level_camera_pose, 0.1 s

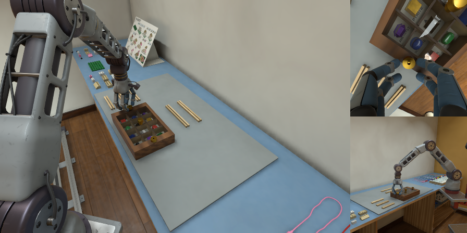R -243 559 773, 0 100 -1, -35 -1 -94, 33, tips 18 -25 146, 18 24 147, -18 24 147, -18 -24 146. Base. Camera 1402, 0 63 77, 100 0 0
R439640443500600499465499406033t500500500i500500500m500500500r500500500 B500500500

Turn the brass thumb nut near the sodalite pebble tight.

R439640443500600499461499408021t500509500i500496500m500495500r500506500
